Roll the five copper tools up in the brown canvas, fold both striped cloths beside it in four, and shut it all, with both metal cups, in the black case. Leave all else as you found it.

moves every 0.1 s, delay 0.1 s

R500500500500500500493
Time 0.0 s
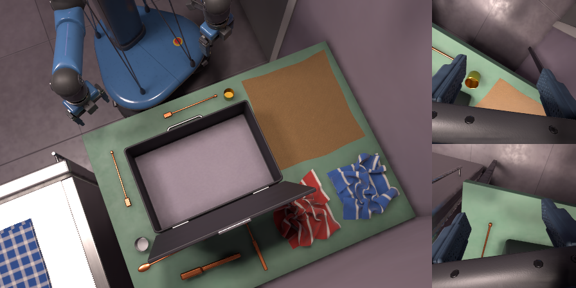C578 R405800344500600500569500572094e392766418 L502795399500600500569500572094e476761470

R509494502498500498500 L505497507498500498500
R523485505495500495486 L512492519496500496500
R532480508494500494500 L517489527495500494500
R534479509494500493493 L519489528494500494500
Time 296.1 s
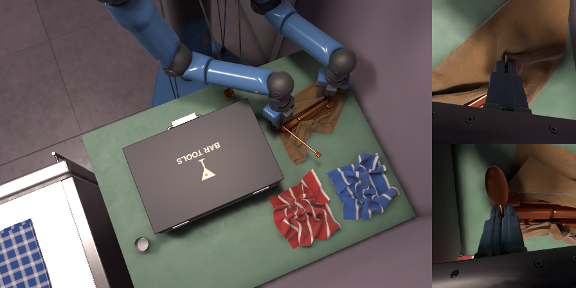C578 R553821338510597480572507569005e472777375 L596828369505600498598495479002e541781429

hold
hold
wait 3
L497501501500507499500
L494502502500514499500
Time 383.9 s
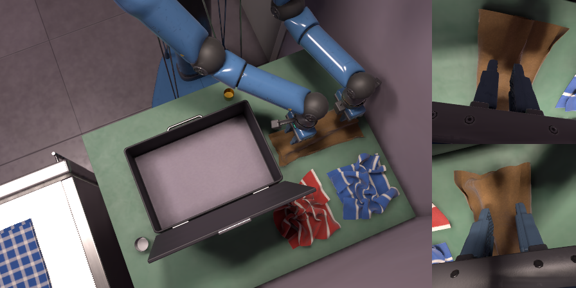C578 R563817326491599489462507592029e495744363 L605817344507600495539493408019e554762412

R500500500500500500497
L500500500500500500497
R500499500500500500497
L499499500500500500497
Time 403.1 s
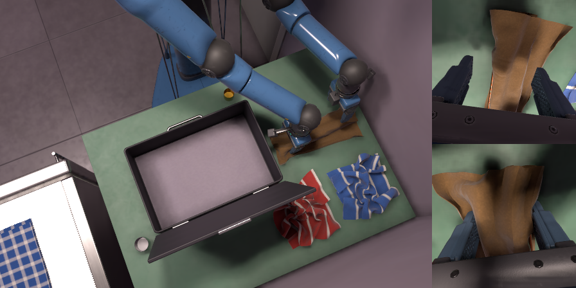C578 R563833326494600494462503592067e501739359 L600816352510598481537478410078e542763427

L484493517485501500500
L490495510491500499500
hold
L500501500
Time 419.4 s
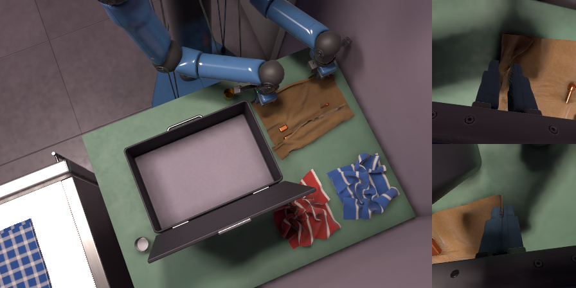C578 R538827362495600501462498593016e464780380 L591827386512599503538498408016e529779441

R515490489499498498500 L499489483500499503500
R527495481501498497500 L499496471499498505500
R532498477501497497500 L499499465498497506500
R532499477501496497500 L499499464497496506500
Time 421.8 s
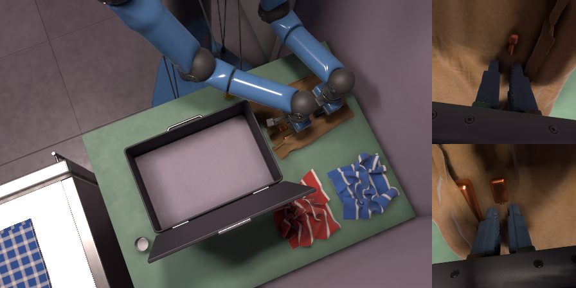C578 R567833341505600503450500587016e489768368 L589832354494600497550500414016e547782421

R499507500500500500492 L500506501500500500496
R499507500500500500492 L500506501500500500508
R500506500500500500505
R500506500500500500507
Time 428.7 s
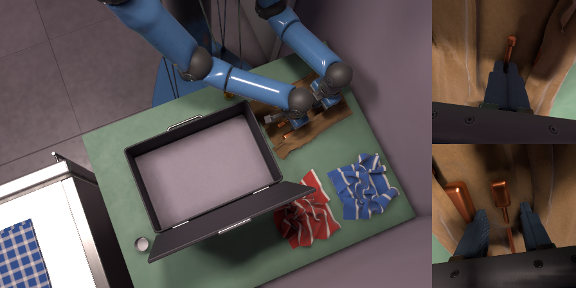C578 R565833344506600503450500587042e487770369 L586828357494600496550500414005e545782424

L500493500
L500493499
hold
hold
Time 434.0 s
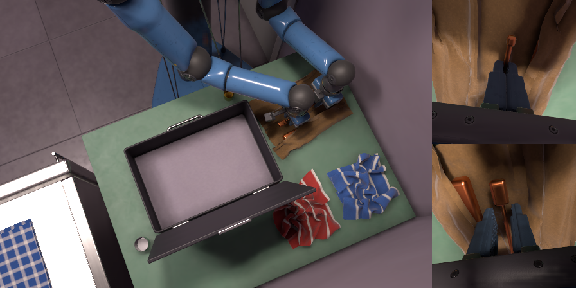C578 R564826344506600503450500587022e486771370 L587825357494600496550500414005e545782424

R500500500
R500500500500500500491
hold
R500500500500500500487
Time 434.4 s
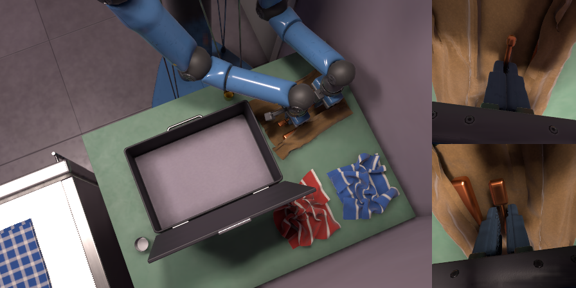C578 R564826344506600503450500587013e486771370 L587825357494600496550500414005e545782424

hold
hold
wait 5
L500500500500500500510
L500500500500500500506
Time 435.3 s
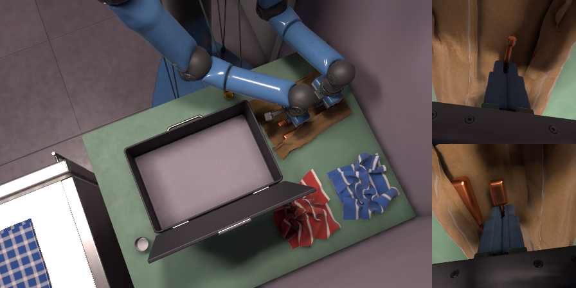C578 R564827344506600503450500587005e486771370 L587825357494600496550500414005e545782424

hold
hold
L500499500500500500507
hold
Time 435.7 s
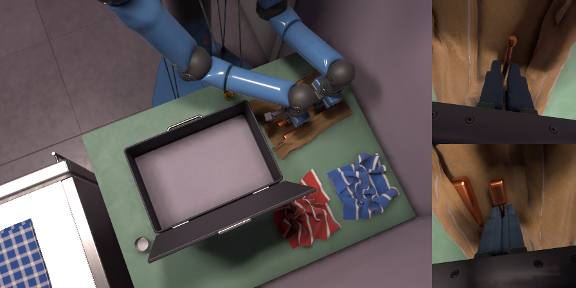C578 R564827344506600503450500587005e486770370 L587825357494600496550500414011e545782424

L500500500
hold
L500497501500500500506
L501492501
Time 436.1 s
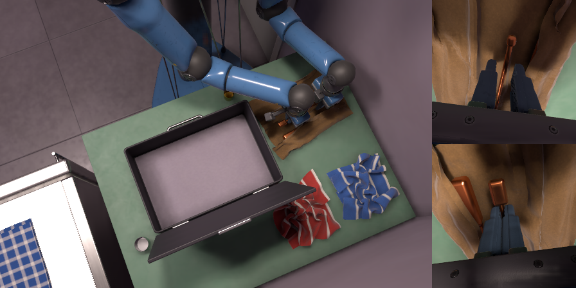C578 R564827344506600503450500587005e486770370 L587824357494600496550500414028e545782424

L501490501500500500506
L501489501
R497500504 L503491498499500498500
R492500511501500500500 L507495494496500495500
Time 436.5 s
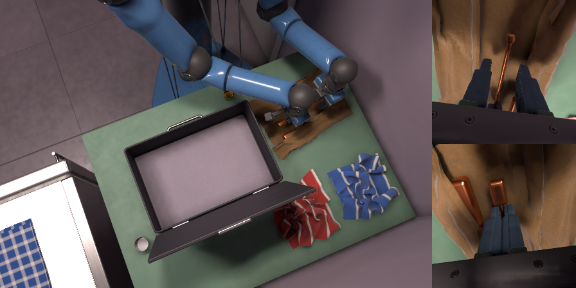C578 R564827345506600503450500587005e485771370 L588820357495600495550499414034e546782423

R488500516 L509499492494499494500
R486501517501500501500 L509500492494499493500
R487501517502500501500 L509499492494500493503
R487501517502500501500 L509499492493500493500
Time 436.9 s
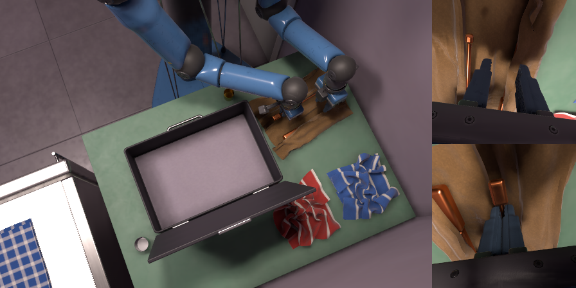C578 R558827352505600505450498587005e480774373 L592819354505599487550486415034e544782425

R490501513 L508499493495500494500
R495500506 L503499497498500497500
hold
hold
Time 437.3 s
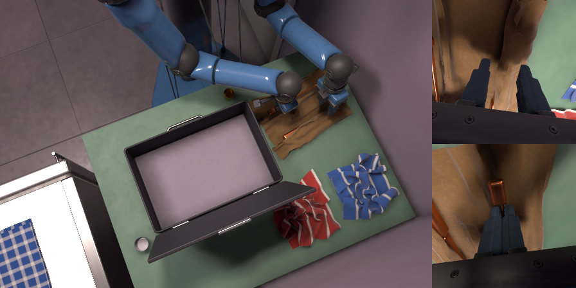C578 R556827356504600506450497587005e477775375 L594819352510598482549479415037e544782426

hold
L500500500
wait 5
L499500500
hold
hold
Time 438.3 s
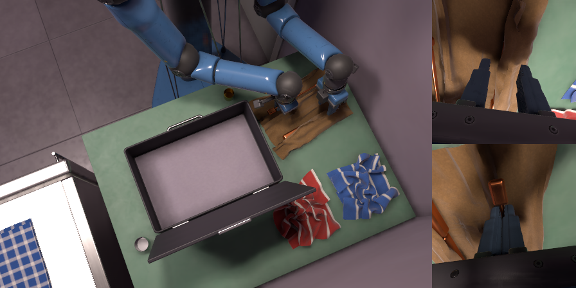C578 R556827355504600506450497587005e477775375 L594819352510598482549479415037e543782426

hold
L499504500494500497500
L497509499488500493500
L496509500486500492500
L496508500487500492500
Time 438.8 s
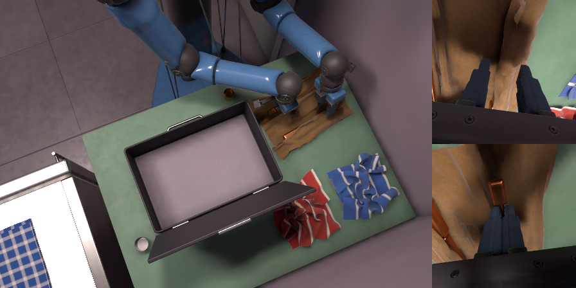C578 R556827355504600506450497587005e477775375 L593822351517594471547467418037e537781435

L498510498492500495500
L501511496
L503511495499500500500
L503510495499500500495
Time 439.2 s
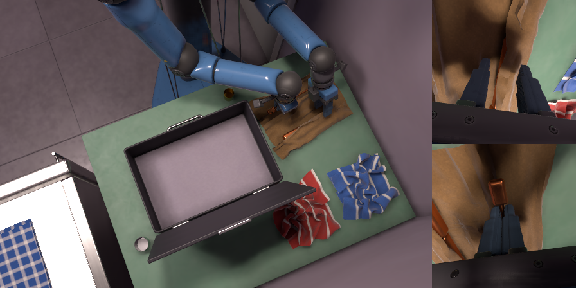C578 R556827356504600506450497587005e477775375 L592826351522590462545456422037e535780439

L502505496
L501500497500500500490
L501498498
L501498499500500500490
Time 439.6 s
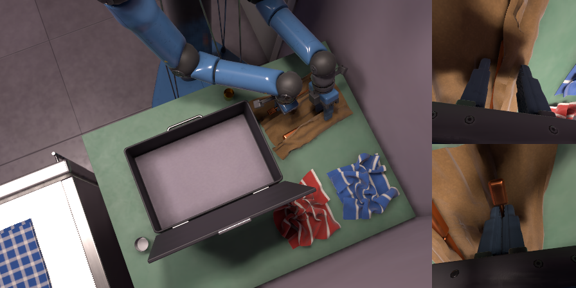C578 R556827355504600506450497587005e477775375 L593828349522590462545456422027e536780437

L501499498
L501499498500500500495
L502498498
L502498498500500500496
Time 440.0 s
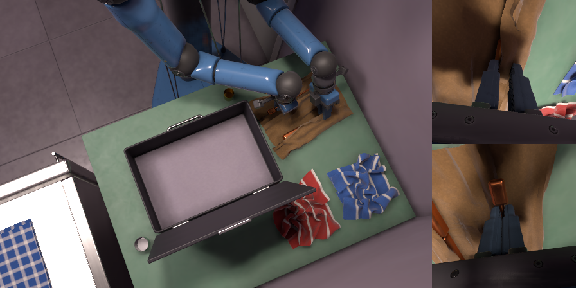C578 R556827355504600506450497587005e477775375 L594828348522590462545456422017e537781436

L501499498
L501499498500500500494
L501498497500500500494
L502497497
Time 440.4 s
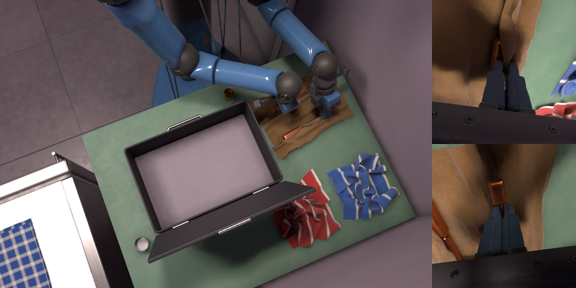C578 R556827355504600506450497587005e477775375 L595827347522590462545456422007e537781435

L501498498
hold
hold
hold
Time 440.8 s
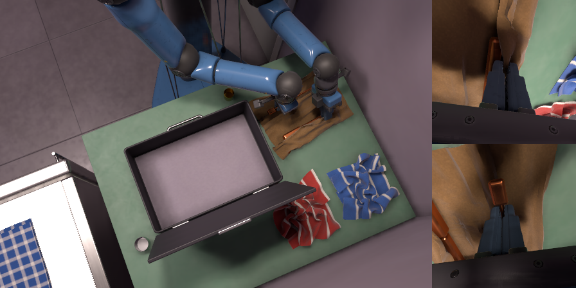C578 R556827355504600506450497587005e477775375 L595827346522590462545456422007e538781435

L502496497502500501500
L503492495505500502500
L503491494506500503500
L503491494505500503500
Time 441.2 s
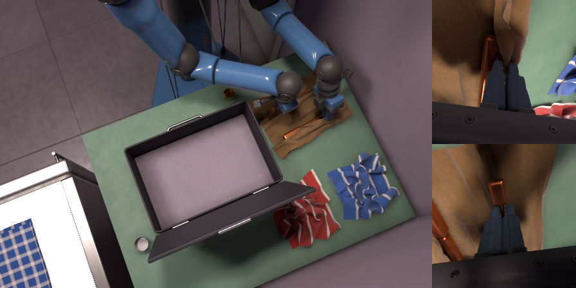C578 R556827355504600506450497587005e477775375 L596824344519592467546462420007e541782430

L503491494505500503500
L503492494505500503500
L503495493505500504500
L504497491506500505500
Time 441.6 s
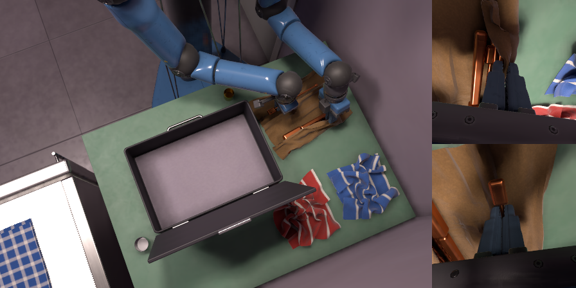C578 R556827355504600506450497587005e477775375 L597821341514595474548470418007e546782422

L505498490506500505500
L505499490505500505500
L505499490505501505500
L505499490505501505500
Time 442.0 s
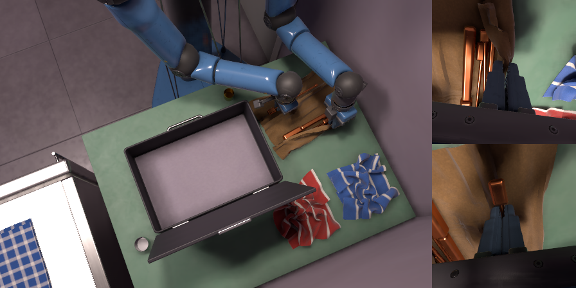C578 R556827355504600506450497587005e477775375 L600820337507598482549481415007e553781412

L505499490505500505500
L504498491504500504500
L502498495502500503500
L501500499501500501500
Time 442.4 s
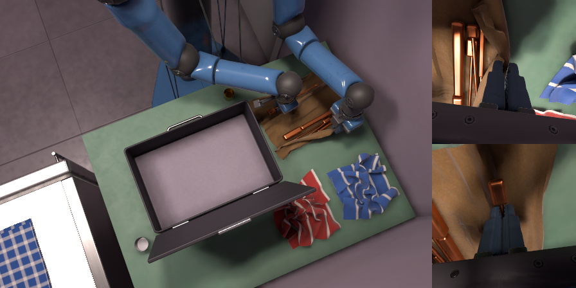C578 R556827355504600506450497587005e477775375 L601820333500599488550489414007e557779405

L500500500
hold
hold
hold
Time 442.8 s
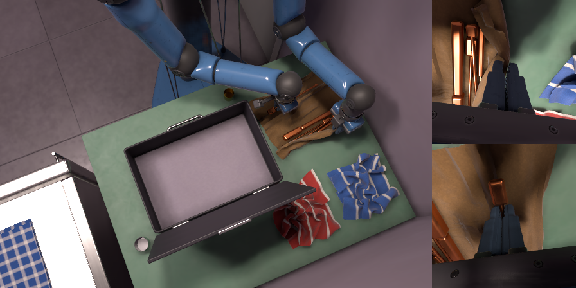C578 R556827355504600506450497587005e477775375 L601820333501599488550489414007e558779405

hold
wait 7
L500499500
hold
R503498493501500501500
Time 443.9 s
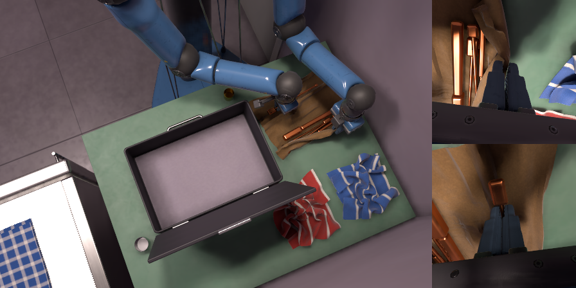C578 R556827355504600506450497587005e477775375 L601820333501599488550489414007e558779405

R507496486501500502500
R508495482501500502500
R508495482501500502500
R508495482502499502500
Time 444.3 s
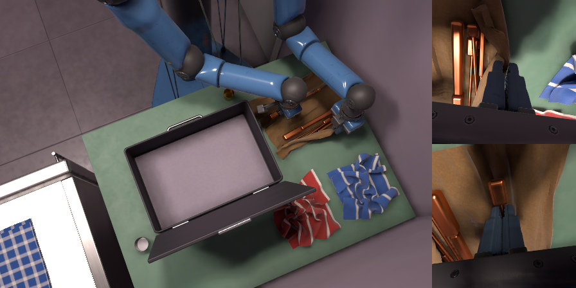C578 R558826349501600508450494587005e483772371 L601820333501599488550489414007e558779405

R507495482502499502500
R508497482501500502500
R509499481502500503500
R509500480503500503500
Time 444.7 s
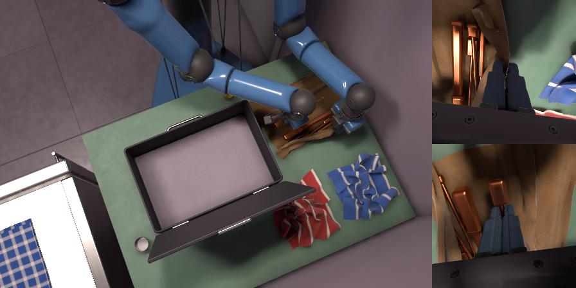C578 R562824341498599511450490586005e491767365 L601820333501599488550489414007e558779405

R509500480502500502500
R509501481502500502500
R508501481502500503500
R506501487
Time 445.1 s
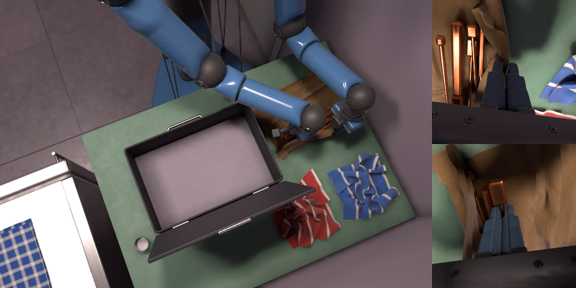C578 R566825332493599515450484585005e499758358 L601820333501599488550489414007e558779405

R503502493
R501504496
R501504497
R501502498
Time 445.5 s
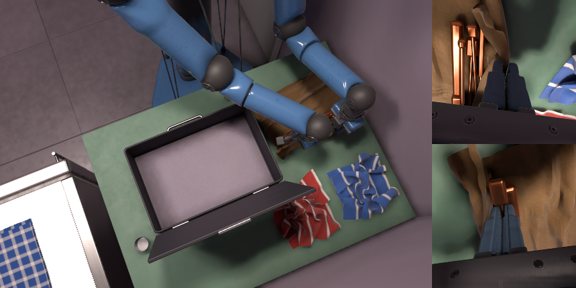C578 R567827329492599515451483585005e502756356 L601820333501599488550489414007e558779405

hold
R500500500
hold
hold
R500499500501500500510
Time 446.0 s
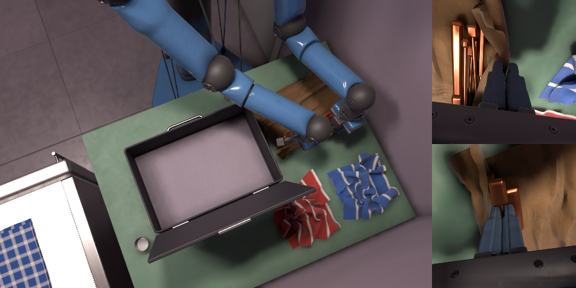C578 R568827329492599515451483585005e502755356 L601820333501599488550489414007e558779405

R500500500501500500504
R500500500500500500510
hold
R499498500
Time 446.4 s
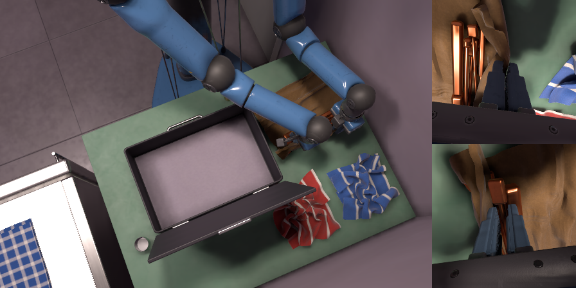C578 R568827329492598516451483585015e502755355 L601820333501599488550489414007e558779405

R499493500
R498488500
R498486500
R497487499499500500506
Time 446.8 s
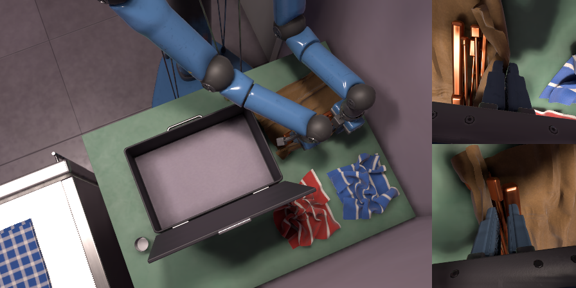C578 R567823329492598516451483585015e501757356 L601820333501599488550489414007e558779405

R495489493494500500500
R492492488490500499507
R491493487488499499500
R490493486487499499506
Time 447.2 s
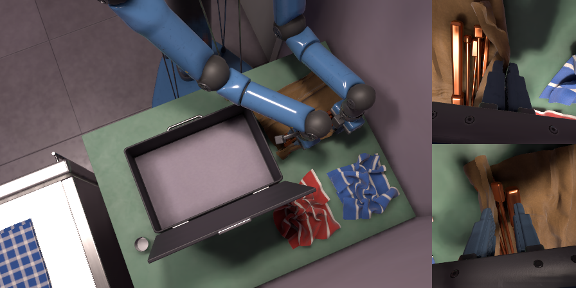C578 R564819325494600505450492586028e496761359 L601820333501599488550489414007e558779405

R490492486487500499500
R491493488489500499500
R495496493494500500500
R499499498498500500500
